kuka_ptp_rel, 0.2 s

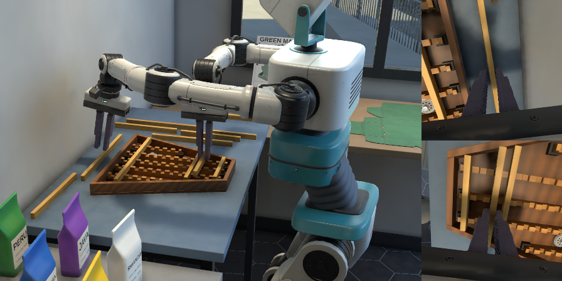R joints 89 0 -87 99 -90 93 -2, 334 79 910, 0 0 -100, 98 19 0, 10. L joints 95 15 -100 53 -89 80 -40, 646 141 908, 17 3 -98, 97 19 17, 16. Torso joints 330. Base. Camera -285 1523 1617, 35 -85 -39, -92 -39 2

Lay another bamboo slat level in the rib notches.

R: PTP_REL {A1 -0.46, A2 0.21, A3 -0.52, A4 0.36, A5 -0.50, A6 -0.44, A7 0.13}
R: GRIP(0.0)
L: PTP_REL {A1 -1.41, A2 -0.47, A3 -0.35, A4 -1.03, A5 -0.51, A6 -1.31, A7 -0.37}
L: GRIP(25.9)
